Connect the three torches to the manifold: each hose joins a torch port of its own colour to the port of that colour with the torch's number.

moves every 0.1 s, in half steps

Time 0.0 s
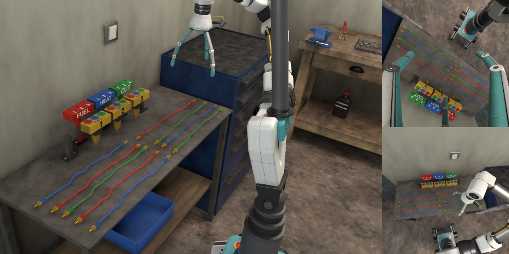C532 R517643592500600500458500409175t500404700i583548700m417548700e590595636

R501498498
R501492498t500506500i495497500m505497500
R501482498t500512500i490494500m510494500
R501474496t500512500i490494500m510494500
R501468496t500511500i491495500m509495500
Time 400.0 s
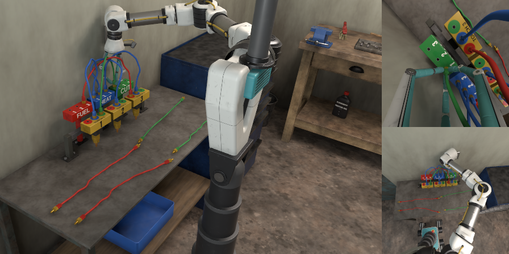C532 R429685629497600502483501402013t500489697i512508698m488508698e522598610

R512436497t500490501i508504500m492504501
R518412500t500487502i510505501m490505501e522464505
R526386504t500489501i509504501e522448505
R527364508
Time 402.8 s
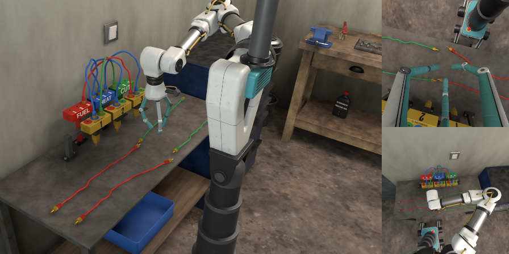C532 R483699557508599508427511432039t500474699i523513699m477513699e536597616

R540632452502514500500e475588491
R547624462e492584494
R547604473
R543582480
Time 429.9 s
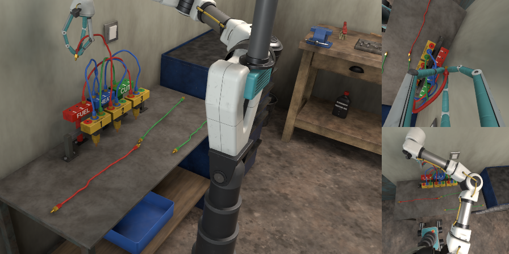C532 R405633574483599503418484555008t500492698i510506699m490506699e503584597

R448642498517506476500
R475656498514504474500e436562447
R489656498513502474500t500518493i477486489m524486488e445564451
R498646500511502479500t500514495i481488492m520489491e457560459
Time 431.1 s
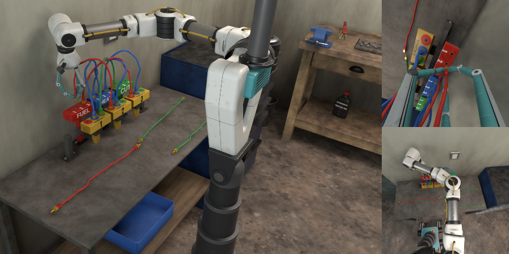C532 R401679578505598516418495557008t500492698i510506699m490507699e488602584

R503504495499500504500
R503510495496500509500
R503514495
R503514497
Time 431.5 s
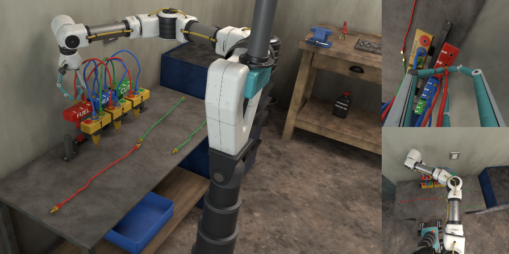C532 R401681578502599515418493557008t500492698i510506699m490507699e490603586

R501514496
R501516496
R501518496
R501520498
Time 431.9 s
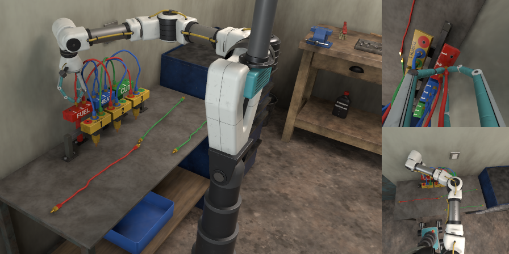C532 R401683578501599515418493557008t500492698i510506699m490507699e490605587

R501514498
R501512498t500517494i478487490m522486490
Rt500519492i475485488m525485488
Rt500521491i472483486m527483486
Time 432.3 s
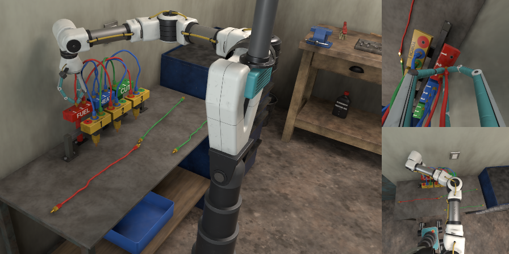C532 R401684578501599515418492557008t500492698i510506699m490507699e490606587

hold
hold
hold
R501504498492500502500t500519492i474484487m526484487
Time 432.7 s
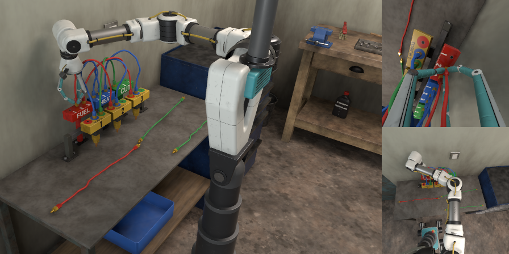C532 R401684578501599515418493557008t500493698i510507699m490507699e490606586

R502504500484500502500t500518493i476485488m524485488
R502504501476500504500i477486489m523486489
R502504501476498504500t500517494
R502504500480498503500i478486490m522486490
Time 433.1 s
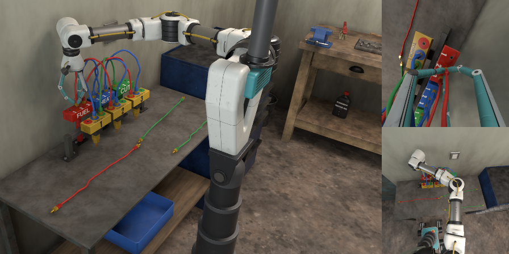C532 R401684578500600504418497557008t500493698i510507699m490507698e492607589

R501504496t500516494
hold
hold
hold
R503510493t500524489i469481483m531481484
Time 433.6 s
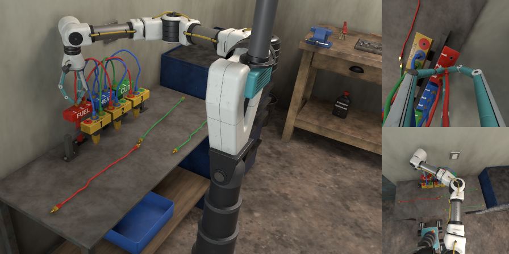C532 R401685578499600501418499557008t500492698i510507699m490506698e493608589

R503516493t500529487i463478479m537478480
R503522493t500529486i463477478m538478479
R503528493t500530486i461476477m539477478
R503534493
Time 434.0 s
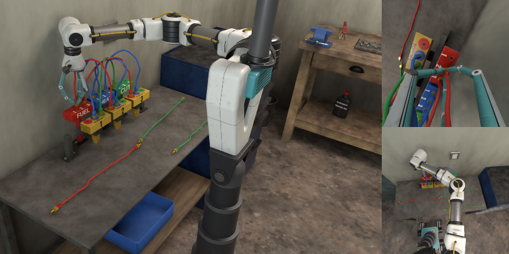C532 R401685578499600501418499557007t500494697i509507699m490507698e493608589

R503536493t500530486i460475476m540476477
Rt500530485m541475476
R503530493
R503520493
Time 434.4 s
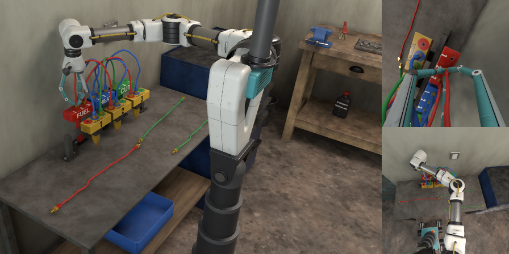C532 R401687578499600501418498557007t500494697i509507698m490506698e492609589

R503512493e499500502
R503506495
R503502495
hold
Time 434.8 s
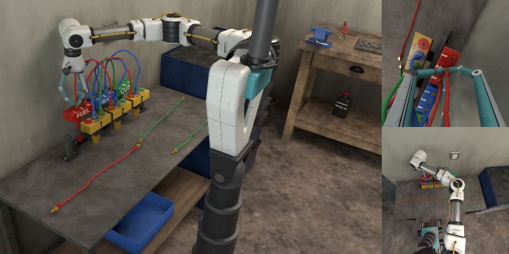C532 R401686578499600501418499557007t500494697i509507698m490506698e493608589

R503502493
hold
hold
R501498496
R501496496
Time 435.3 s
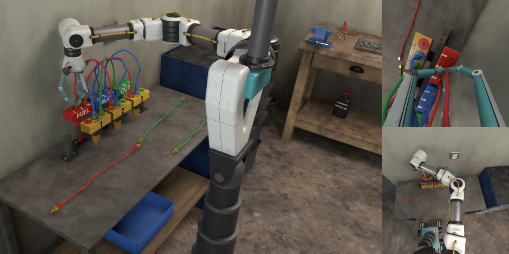C532 R401686578499600501418499557007t500494697i509507698m490506698e493608590

R501494496
hold
R501494496t500524490i468479483m533480483
Rt500521491i472482485m529482485
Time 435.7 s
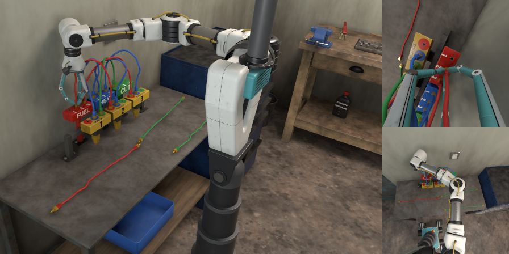C532 R401686578500600500418499557007t500494697i509507699m490506698e493608590

R501494496t500523491i470480484m531481484
Rt500527488i466478480m536479480
Rt500530486i462476477m539477477
Rt500531485i460475476m541476476
Ri461476476m540476476
R501496496t500519491i472482485m529483485
Rt500498499i495495496m506496496
Rt500482502i512505501m489506501
R503492495t500480502i514507501m487508501
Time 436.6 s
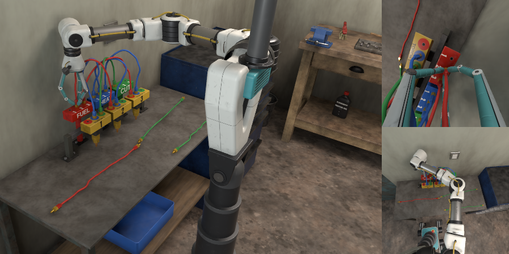C532 R401686578499600500418499557014t500487698i511507698m487507698e493608590

R503480495t500484502i515508502m486509502
R501464498t500496501i506503501m495503501
R498442490i501500500
R496418482m502499500
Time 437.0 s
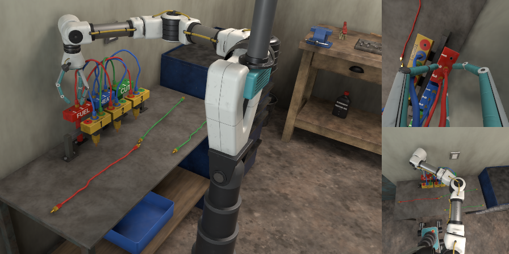C532 R401682577499600500418499557042t500473700i524514700m476514700e493606590

R491392471t500501500i499499500e484446485
R487372464e479436478
R488358466i499500500e477424472
R493350471
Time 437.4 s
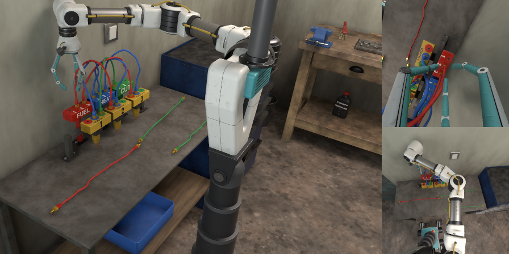C532 R399664573499600500418499557040t500473700i523513700m477513700e491597588

R507348478
R527352485500496500500
R567378497500492500500
R602410507498488500500
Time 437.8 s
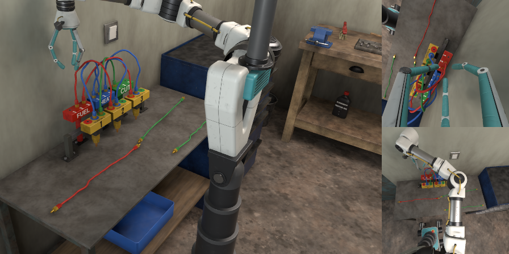C532 R402641571499600500417499556040t500473700i523513700m477513700e492586587

R633446516498484500500e605484590
R649474521496482501500e619498595
R656498519496482501500e633512594
R655518515496480501500e633522584
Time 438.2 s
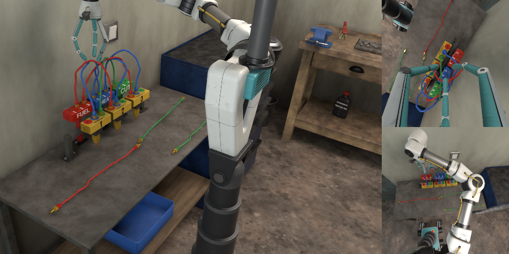C532 R423635574497600499412498548040t500473700i523513700m477513700e510584602

R651538512496480501500
R645556507496480501500
R638572503496480501500
R631584500496478501500
